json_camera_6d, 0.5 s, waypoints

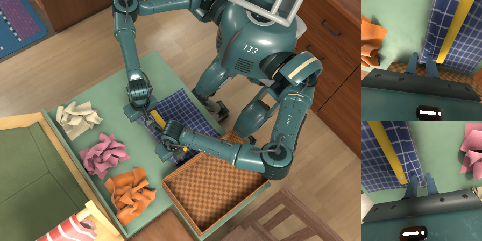R -141 -7 1280, -4 42 91, -80 53 -28, 22. L -31 122 1225, -4 41 91, 79 -54 28, 22. Base. Camera 1212, 4 -42 -91
{"right": {"position": [-0.141, -0.007, 1.280], "rotation": [0.602, 0.735, -0.314, -0.798, 0.533, -0.282], "gripper": 0.022}, "left": {"position": [-0.031, 0.122, 1.225], "rotation": [-0.610, -0.732, 0.303, 0.791, -0.542, 0.283], "gripper": 0.022}, "base": [0.000, 0.000, 0.000]}

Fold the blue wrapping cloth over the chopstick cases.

{"right": {"position": [-0.131, -0.013, 1.283], "rotation": [0.601, 0.735, -0.314, -0.798, 0.533, -0.282], "gripper": 0.022}, "left": {"position": [-0.021, 0.115, 1.229], "rotation": [-0.610, -0.732, 0.304, 0.791, -0.542, 0.282], "gripper": 0.022}, "base": [0.000, 0.000, 0.000]}
